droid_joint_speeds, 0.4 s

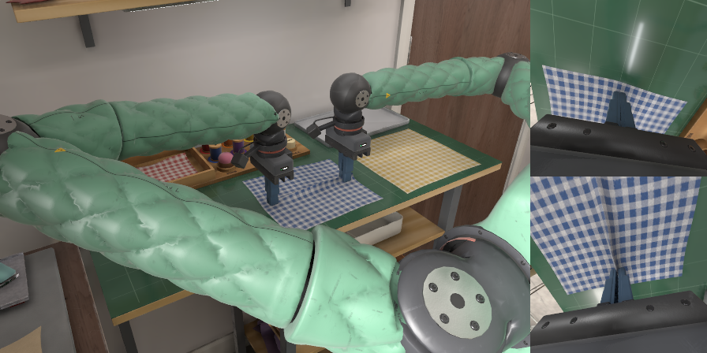R joints 91 36 -83 126 -85 95 1, 570 -35 14, -1 0 -100, 100 -1 -1, 2. L joints 118 49 -114 130 103 -77 -15, 577 164 14, 0 0 -100, 100 -1 0, 0. Torso joints 513. Base. Camera -142 564 574, 75 -40 -52, -49 -87 -4

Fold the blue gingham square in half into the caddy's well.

[0.00, 0.00, 0.00, 0.00, 0.00, 0.00, 0.00, 0.95, 0.02, -0.01, 0.02, -0.01, 0.03, -0.03, 0.00, 0.64, 0.000, 0.000, 0.000, 0.000]
